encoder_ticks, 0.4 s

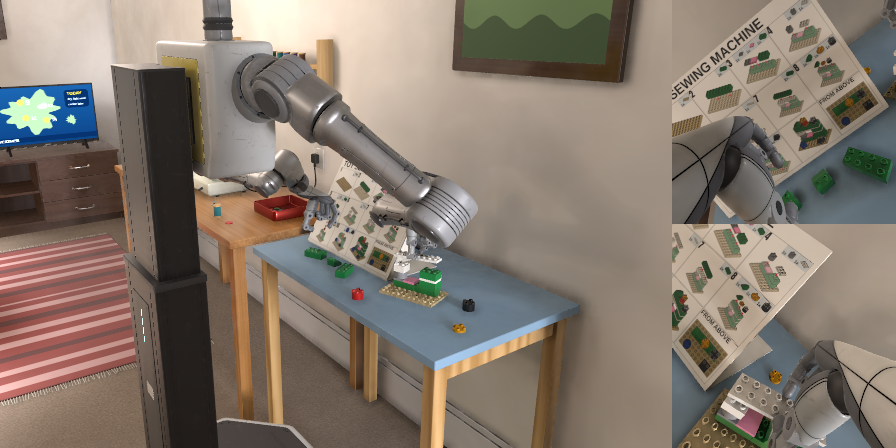R joints 29 53 -70 120 10 -57 69, 513 -160 105, -2 6 -100, 95 32 0, 13, tips 16 31 122, 18 72 123, 7 49 68, -11 47 61. L joints 18 47 -73 133 -8 -86 84, 412 159 113, 0 0 -100, -100 -1 0, 29, tips 15 -20 122, 17 -82 123, 7 -47 80, -11 -43 71. Torso joints 817. Base. Camera -512 -1299 687, 53 79 -31, 83 -56 -1
2375,2648,1250,3417,2167,1401,2828,13,16,31,122,18,72,123,7,49,68,-11,47,61,2250,2585,1216,3559,1957,1073,3009,29,15,-20,122,17,-82,123,7,-47,80,-11,-43,71,817,0,0,2048

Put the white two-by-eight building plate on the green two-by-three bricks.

2370,2643,1249,3408,2160,1407,2826,0,16,37,120,18,65,121,7,49,68,-11,46,62,2250,2585,1216,3559,1957,1073,3009,29,15,-20,121,17,-82,123,7,-47,80,-11,-43,71,817,0,0,2048
